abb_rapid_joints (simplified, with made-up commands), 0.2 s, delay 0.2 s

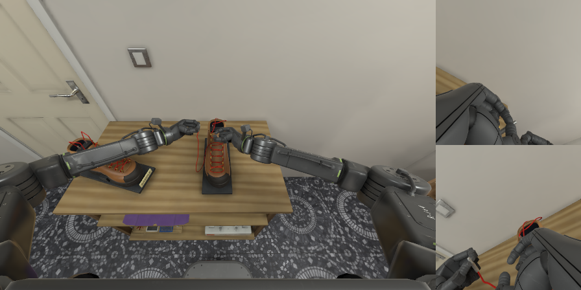R joints 56 40 -80 105 13 -24 148, 549 17 275, 12 96 -24, 94 -18 -28, 6, tips 15 26 90, 15 53 92, 5 36 62, -8 34 56, -18 33 50. L joints 62 50 -87 96 23 6 145, 571 65 297, 1 -100 -8, -97 -3 24, 0, tips 16 -32 90, 16 -44 92, 5 -36 57, -8 -34 51, -18 -34 46. Torso joints 853. Base. Head 0 50. Camera 131 0 718, 64 0 -77, 0 -100 0
T_ROB_R: MoveAbsJ [55.7,40.3,-80.1,105.4,13.0,-24.1,147.9], v10, fine, tool0;
T_ROB_R: g_MoveTo 6.1;
T_ROB_R: Set_thumb [14.9,26.2,90.3];
T_ROB_R: Set_index [14.6,53.3,91.8];
T_ROB_R: Set_middle [5.3,36.5,61.9];
T_ROB_R: Set_ring [-8.3,34.1,55.6];
T_ROB_R: Set_little [-17.5,33.1,49.8];
T_ROB_L: MoveAbsJ [62.0,50.2,-86.5,96.3,22.6,5.8,144.6], v10, fine, tool0;
T_ROB_L: g_MoveTo 0.0;
T_ROB_L: Set_thumb [15.6,-31.6,89.8];
T_ROB_L: Set_index [16.1,-43.5,91.6];
T_ROB_L: Set_middle [5.2,-36.4,57.2];
T_ROB_L: Set_ring [-8.5,-34.4,50.9];
T_ROB_L: Set_little [-17.7,-33.7,46.0];
Set_torso [852.9];
Set_base [0.0,0.0,0.0];
Set_head [0.1,50.1];

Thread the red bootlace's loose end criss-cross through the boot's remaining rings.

T_ROB_R: MoveAbsJ [55.4,37.3,-79.3,104.3,19.8,-23.4,148.7], v80, fine, tool0;
T_ROB_R: g_MoveTo 6.0;
T_ROB_R: Set_thumb [14.9,25.7,90.4];
T_ROB_R: Set_index [15.1,53.2,91.8];
T_ROB_R: Set_middle [5.2,36.3,61.6];
T_ROB_R: Set_ring [-8.3,34.1,55.0];
T_ROB_R: Set_little [-17.3,33.1,49.6];
T_ROB_L: MoveAbsJ [62.1,49.5,-87.8,94.8,27.5,14.1,150.5], v40, fine, tool0;
T_ROB_L: g_MoveTo 0.3;
T_ROB_L: Set_thumb [14.7,-34.6,88.8];
T_ROB_L: Set_index [16.4,-41.4,90.5];
T_ROB_L: Set_middle [5.2,-36.4,57.3];
T_ROB_L: Set_ring [-8.5,-34.4,50.7];
T_ROB_L: Set_little [-17.3,-33.7,46.2];
Set_base [0.0,-0.1,0.0];
Set_head [0.0,50.0];
